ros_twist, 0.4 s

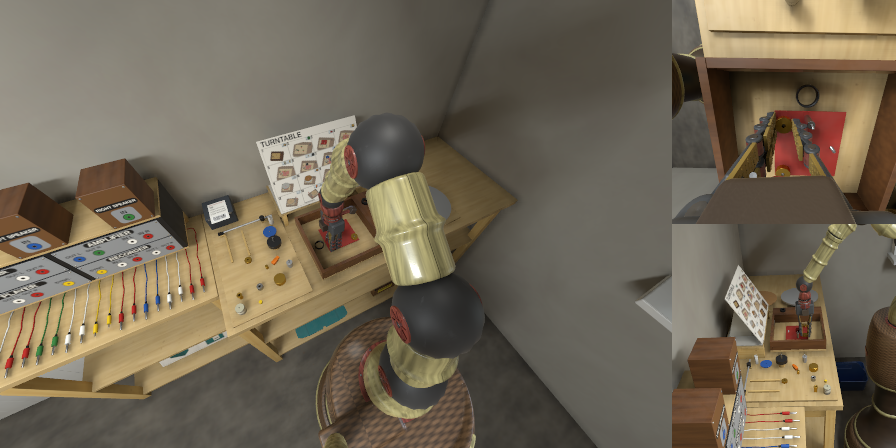R 526 -41 65, 0 0 -100, 99 10 0, 25. Base. Camera 45 161 899, 54 -24 -80, -41 -91 0

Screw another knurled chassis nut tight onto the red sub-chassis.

twist: {linear: {x: 0.000, y: -0.001, z: 0.000}, angular: {x: -0.02, y: 0.00, z: -2.07}}
gripper: {position: 0.020}
cmd_vel: {linear: {x: 0.000, y: 0.000}, angular: {z: 0.000}}
